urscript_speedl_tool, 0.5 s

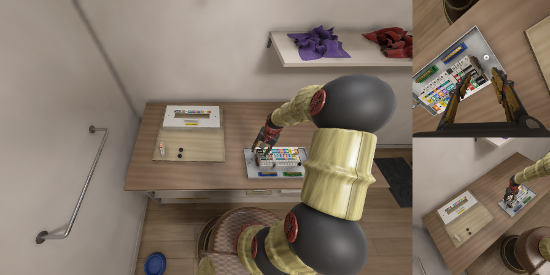R 311 815 438, 1 100 0, -85 1 53, 55. Base. Camera 1759, 0 84 54, 100 0 0

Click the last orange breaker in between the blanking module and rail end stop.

speedl(in_tool([0.109, 0.255, 0.000, 0.00, 0.01, -1.12]), a=5)
rq_move(148)
set_base([0.000, 0.000, 0.000])
